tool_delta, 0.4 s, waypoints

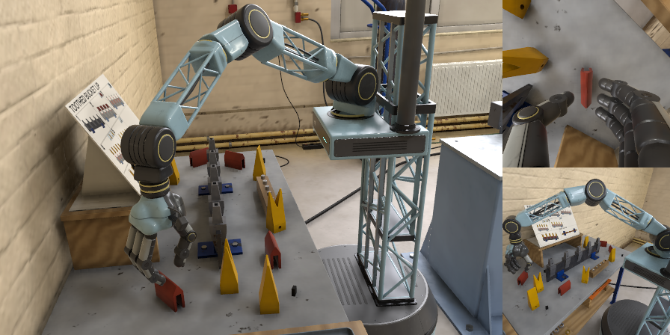R -215 559 834, 0 100 0, -78 0 -63, 40, tips 0 -34 176, 30 29 178, 0 29 178, -30 29 178. Camera 660, -2 37 93, 100 4 0

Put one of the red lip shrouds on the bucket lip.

R499501524500500497501t500501500i500501500m500501500r500501500
